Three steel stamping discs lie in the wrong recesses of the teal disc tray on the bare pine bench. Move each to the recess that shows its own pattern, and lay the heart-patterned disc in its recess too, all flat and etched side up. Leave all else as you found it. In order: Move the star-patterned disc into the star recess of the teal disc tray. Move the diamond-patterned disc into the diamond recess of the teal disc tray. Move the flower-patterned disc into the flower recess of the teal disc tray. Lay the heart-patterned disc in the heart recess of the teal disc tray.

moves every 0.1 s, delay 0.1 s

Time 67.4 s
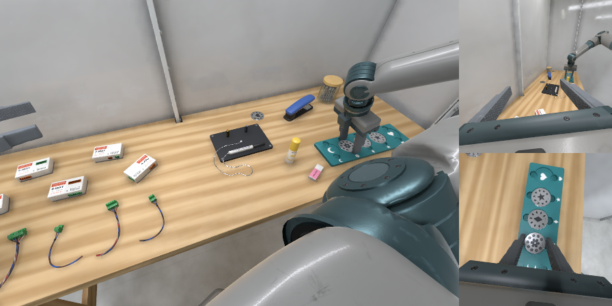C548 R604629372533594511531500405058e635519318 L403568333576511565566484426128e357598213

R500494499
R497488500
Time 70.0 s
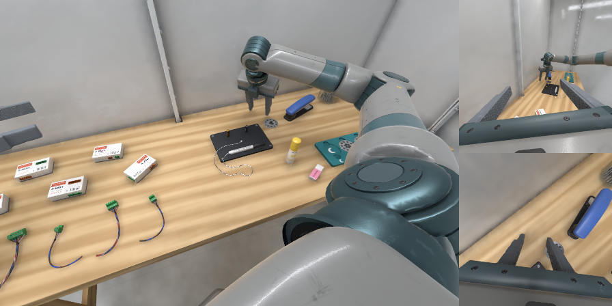C548 R531626415517594531588500453057e597574362 L403567333576511565566484426128e357598213

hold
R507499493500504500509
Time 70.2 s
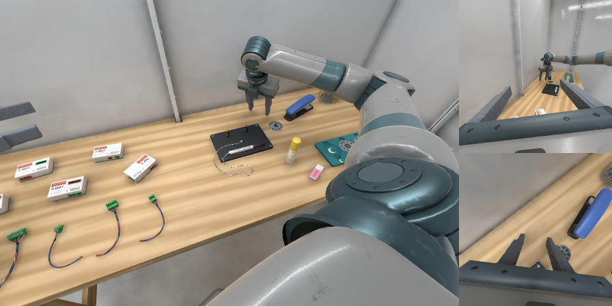C548 R531626415517594531588500453057e597574362 L403567333576511565566484426128e357598213

R514498486501509500500
R522498478501514500500
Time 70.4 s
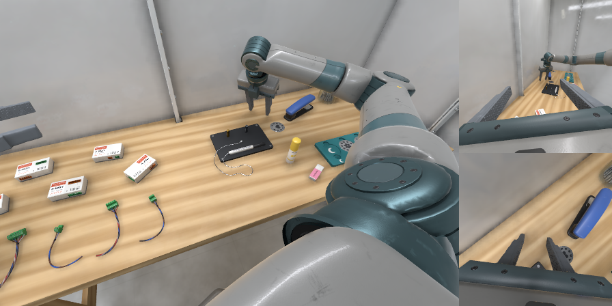C548 R532626414518594530587500451066e599574361 L403567333576511565566484426128e357598213

R527498473500517500500
R529499471500519500500
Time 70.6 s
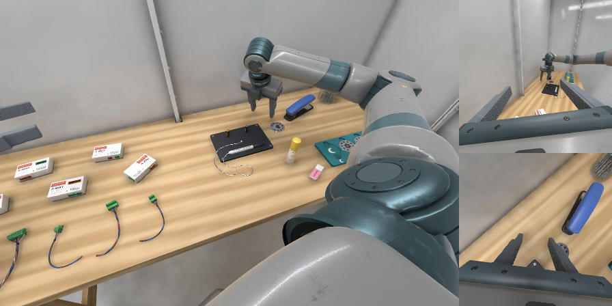C548 R536626410520593530582500443066e602572359 L403567333576511565565484426128e357598213

R529500472500520500500
R525501476500518500500
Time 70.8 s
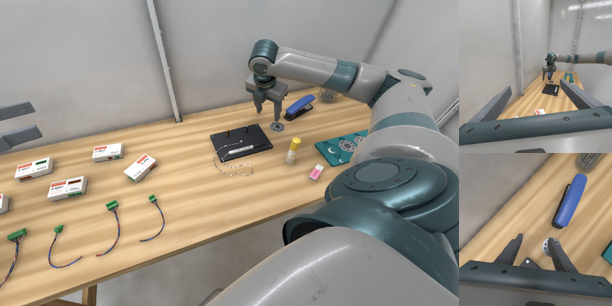C548 R541626406523593527575500434066e606570357 L403567333576511565565484426128e357598213

R519501481500514500500
R511500488
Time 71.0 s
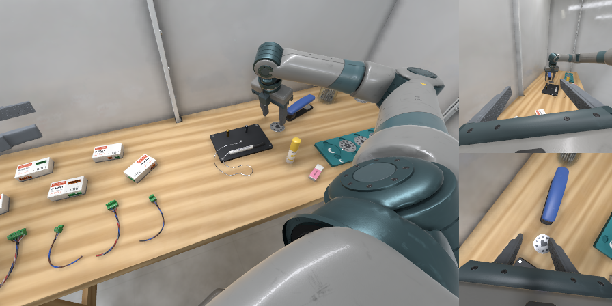C548 R546627401526593524566501425066e609568356 L403567333576511565565484426128e357598213

hold
R501499497499501500500
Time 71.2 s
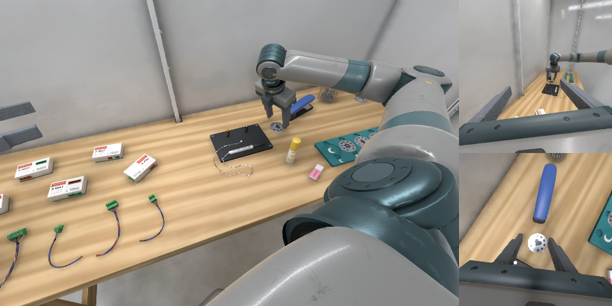C548 R547627400527593524564501423066e609567355 L403567333576511565565484426128e357598213

hold
R500499499
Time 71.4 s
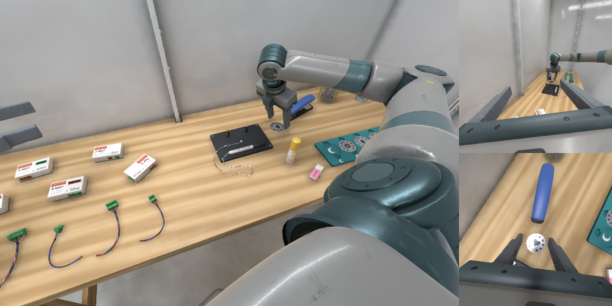C548 R548627400527593523564500423066e609567355 L403567333576511565566484426128e357598213

hold
R502500498
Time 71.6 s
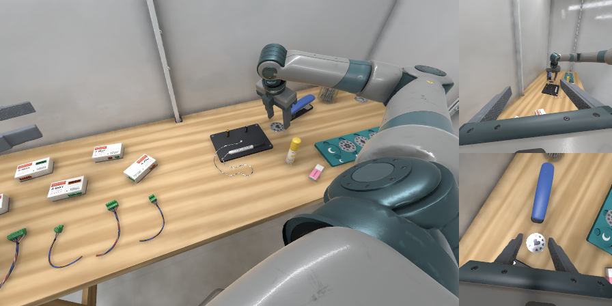C548 R548627400527594523564500423066e609567355 L403567333576511565565484426128e357598213

R503502496
R502505496
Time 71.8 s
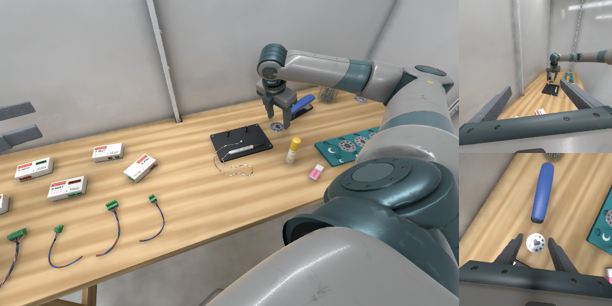C548 R548627400527594523564500423066e610567355 L403567333576511565566484426128e357598213

R501507498
R500508499
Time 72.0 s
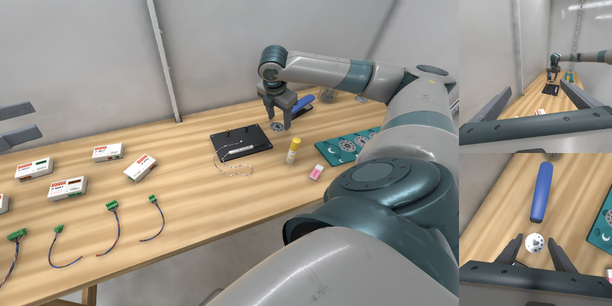C548 R548628399527594523564500423066e610567355 L403567333576511565566484426128e357598213

R500507499
R500505498
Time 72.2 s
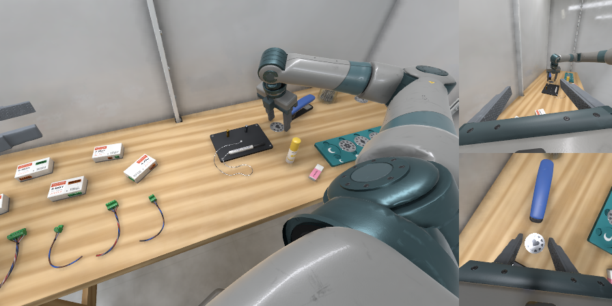C548 R548630399527594523564500423066e610567355 L403567333576511565566484426128e357598213

hold
hold
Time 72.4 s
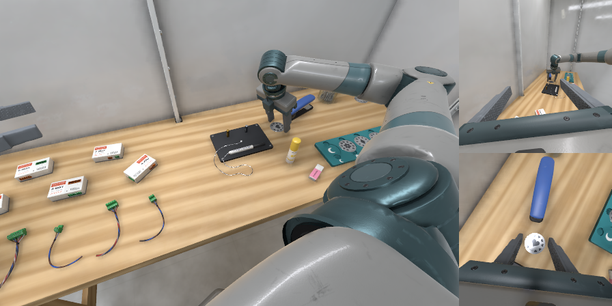C548 R548631399527593523564500423066e610567355 L403567333576511565566484426128e357598213

hold
R500501499500500500464
hold
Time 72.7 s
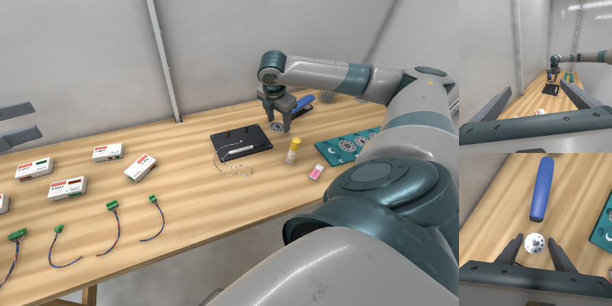C548 R548631399527593523564500423066e610568355 L403567333576511565566484426128e357598213

hold
R500501499500500501500
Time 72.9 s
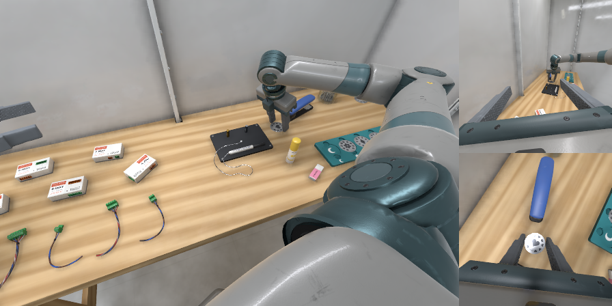C548 R548631399527593523564500423054e610568355 L403567333576511565566484426128e357598213

R500498499
R500493499
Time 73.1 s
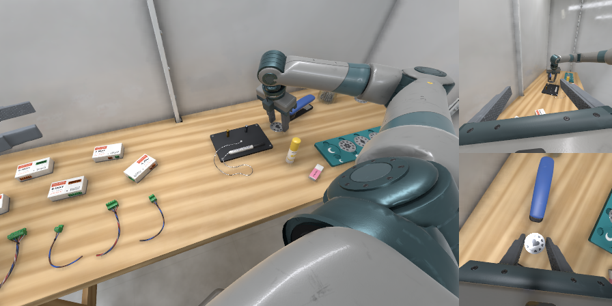C548 R548631399527594522564500423054e610567355 L403567333576511565566484426128e357598213

R503483495500501500500
R510473486500502500500
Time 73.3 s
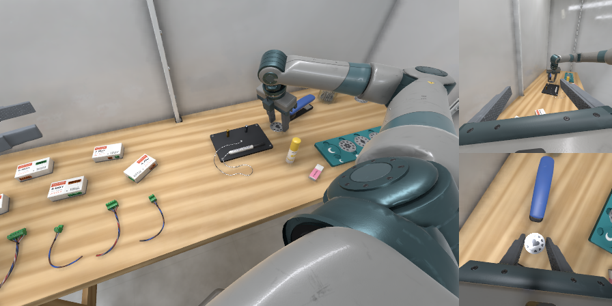C548 R548629399527594522564500423054e610567354 L403567333576511565565484426128e357598213

R519470473500504500500
R530475460500505500500
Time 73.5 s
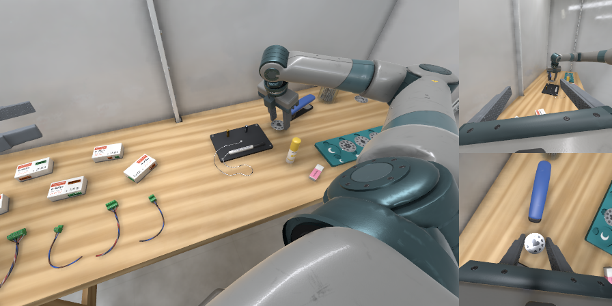C548 R550625396527594522563500422054e614562352 L403567333576511565565484426128e357598213

R537483451500506500500
R541490446499506500500
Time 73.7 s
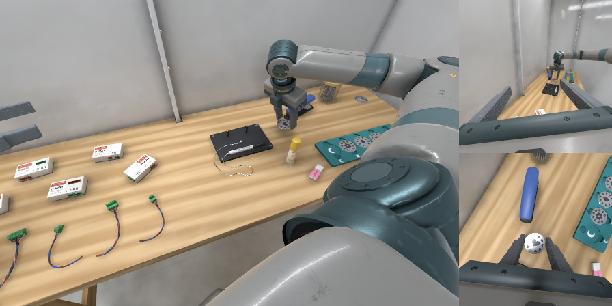C548 R556621389528594522560501420054e620554347 L403567333576511565565484426128e357598213

R545495448499506500500
R550498453499506500500e529435452
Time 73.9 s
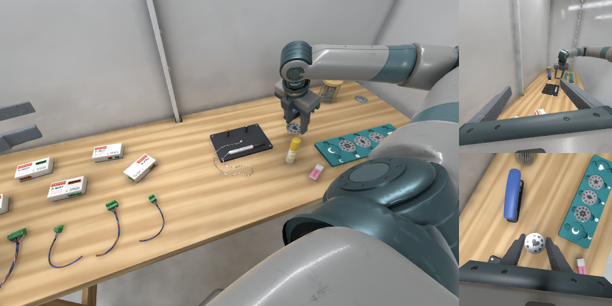C548 R563619380529593521557501418054e626542340 L403567333576511565565484426128e357598213

R557499464499506500500
R562499477499507500500
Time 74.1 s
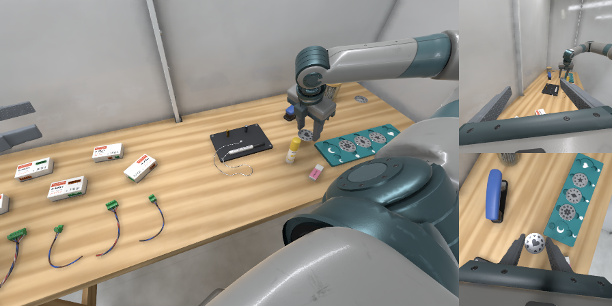C548 R574619371530593520554501416054e631530331 L403567333576511565565484426128e357598213

R566498490499507500500
R567498502499507500500
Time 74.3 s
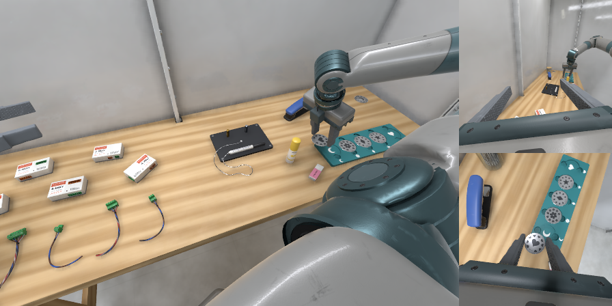C548 R586620369530594518550500413054e634520321 L403567333576511565565484426128e357598213

R567498511500506500500e508472462
R566498517500506500500e507482470
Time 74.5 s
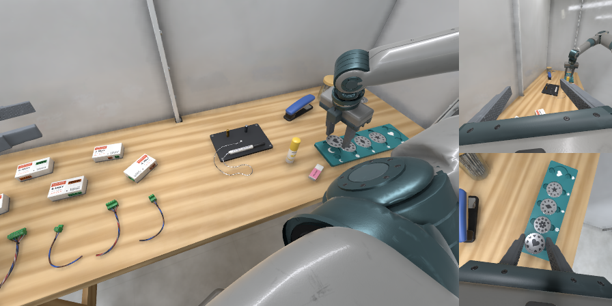C548 R595619370531594516547500412054e635514314 L403567333576511565565484426128e357598213

R565498519501506500500e505489477
R565498519501506500500e503492484
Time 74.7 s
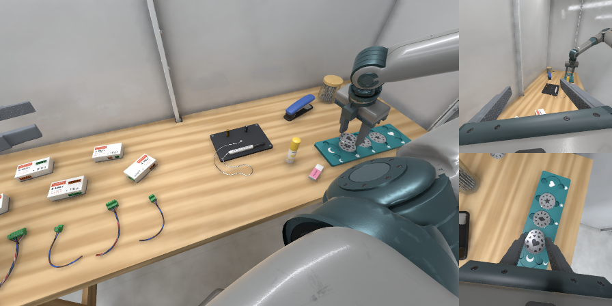C548 R609619374531594515543500410054e636512309 L403567333576511565565484426128e357598213

R565499519501506499500e503496489
R565500519500506499500e503500494
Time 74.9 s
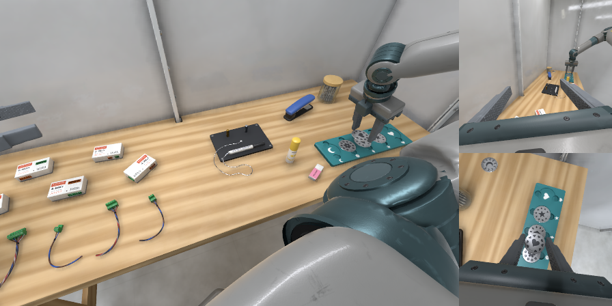C548 R618620377531594514541500409054e637511307 L403567333576511565565484426128e357598213

R564503519500506499500e503505499
R563506519501506499500
